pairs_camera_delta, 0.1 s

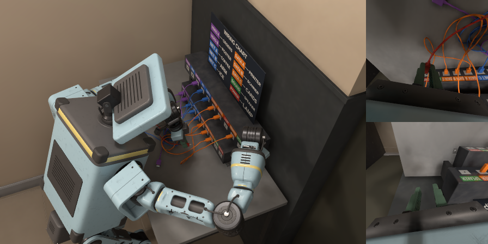R 304 152 1434, 26 48 84, -60 -60 53, 30. L 9 98 1599, 31 65 69, 2 -73 68, 12. Base. Camera 1388, 1 -68 -74

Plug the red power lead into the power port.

R: position x=+0 y=+0 z=+0 | L: position x=+53 y=+3 z=-12 rotation rx=+0.2 ry=-7.2 rz=-8.3 grip=-12 | base forward=+0 left=+0 turn_left=+0.0
